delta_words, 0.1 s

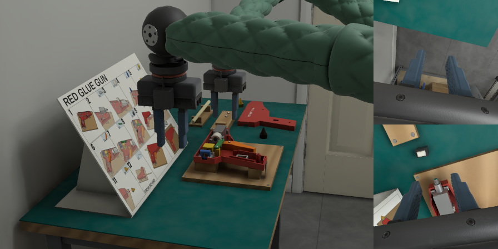R 93 502 1386, 0 100 0, 93 0 -36, 45. L -40 381 914, 0 100 0, 96 0 -28, 32. Base. Camera 594, -1 36 93, 100 3 0

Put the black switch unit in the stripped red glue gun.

R left 1 down 18 away 34 tipaway 0 L right 0 B500500500
